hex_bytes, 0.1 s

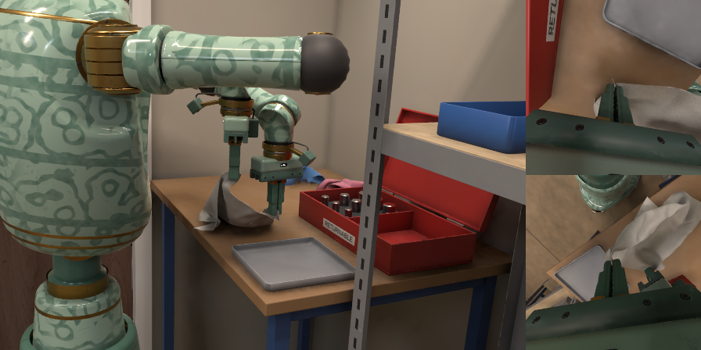R -46 290 1129, 0 100 -1, -6 1 100, 2. L 45 390 1215, 0 100 0, -84 0 -55, 3. Base. Camera 449, 1 25 97, 100 -5 0

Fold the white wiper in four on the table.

7F68017CB7FE8007E6FFF79A7D07848097FA754F27800800800
